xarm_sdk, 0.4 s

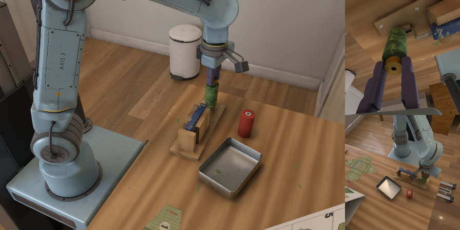R 372 283 942, 0 -1 -100, -21 -98 1, 22. Camera 559 -365 1419, -31 67 -67, 91 42 -1
arm.set_servo_cartesian([372.3, 283.4, 942.4, 179.5, 0.1, -12.2])
arm.set_gripper_position(263)

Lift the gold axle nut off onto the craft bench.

arm.set_servo_cartesian([375.1, 283.1, 950.7, 179.9, 0.4, 2.3])
arm.set_gripper_position(2)
